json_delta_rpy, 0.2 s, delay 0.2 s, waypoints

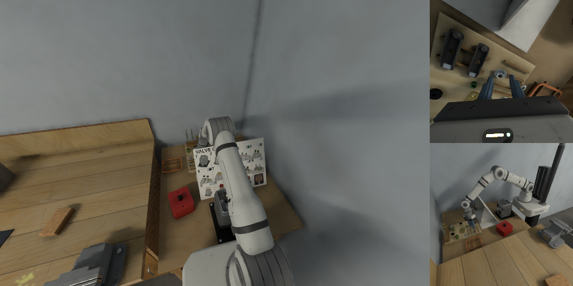R 708 91 43, -6 23 -97, -58 78 22, 34. Base. Camera 7 132 785, 75 -16 -64, -21 -98 0

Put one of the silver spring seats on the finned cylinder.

{"arm": {"position": {"x": -1.1, "y": 0.3, "z": -2.5}, "rotation": {"roll": 0.0, "pitch": -0.1, "yaw": 0.0}}, "base": {"forward": -0.2, "left": 0.0, "turn_left": 0.0}}
